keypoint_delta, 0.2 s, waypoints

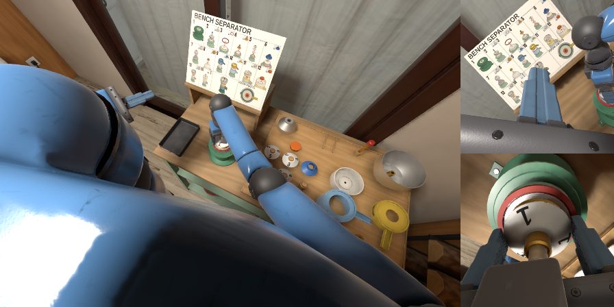R -34 716 429, 0 100 -1, 95 0 30, 77. L -235 399 383, 71 21 67, 39 67 -63, 0. Base. Camera 852, 0 90 44, 100 0 0

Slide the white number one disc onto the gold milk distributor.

R500515500491499498508499503 L500500500502502497499496502 B500500500
